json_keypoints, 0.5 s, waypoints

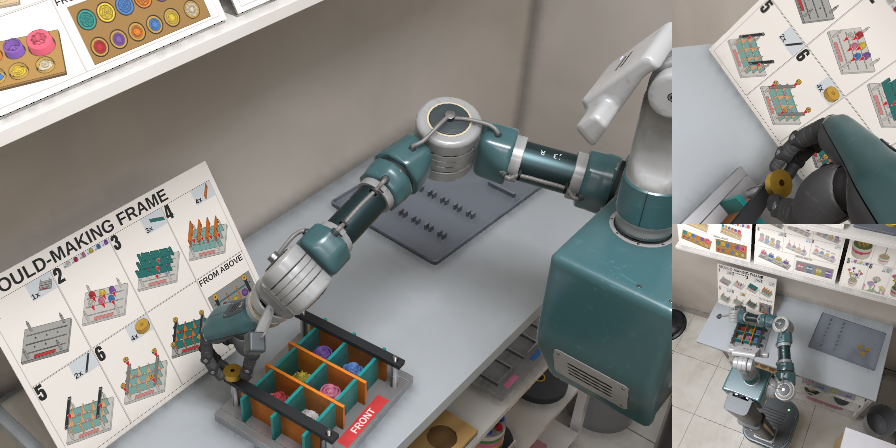R 475 323 93, -1 -2 -100, 92 39 -1, 18, tips 12 30 124, 25 63 125, 7 64 125, -10 41 57, -21 41 52. Base. Camera -220 868 1034, 53 -59 -61, -75 -66 -1
{"arm": {"points": [475.4, 325.3, 213.2, 457.0, 315.5, 93.5, 492.4, 330.6, 93.0], "thumb": [12.4, 30.1, 123.8], "index": [24.8, 62.7, 125.3], "middle": [6.6, 64.3, 125.1], "ring": [-10.2, 41.5, 56.9], "little": [-21.5, 40.6, 51.6]}, "base": [0.0, 0.0, 0.000]}

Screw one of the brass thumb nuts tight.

{"arm": {"points": [475.6, 326.1, 213.7, 453.3, 320.1, 93.9, 496.1, 327.8, 93.5], "thumb": [12.8, 27.3, 124.3], "index": [25.2, 66.1, 125.4], "middle": [6.5, 67.4, 125.5], "ring": [-10.2, 40.8, 57.5], "little": [-20.9, 40.4, 51.6]}, "base": [-0.2, -0.2, 0.000]}
